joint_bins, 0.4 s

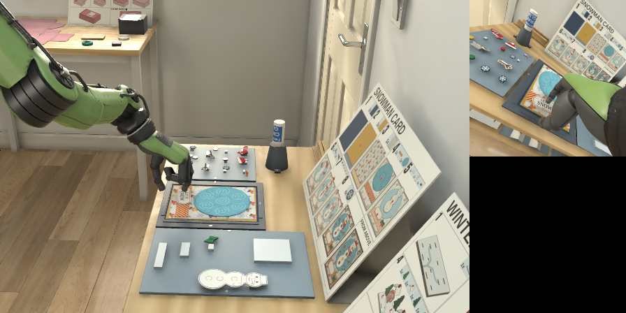R joints -13 38 81 -70 96, 308 -532 32, -2 -1 -100, 3 -100 1, 21, tips 15 21 124, 15 72 125, 6 43 74, -10 40 66. Torso joints 854. Base. Camera -744 -752 645, 89 7 -45, 9 -100 2

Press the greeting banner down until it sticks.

127 130 134 122 130 57 128 128 128 128 128 128 128 128 128 128 128 128 128 128 128 128
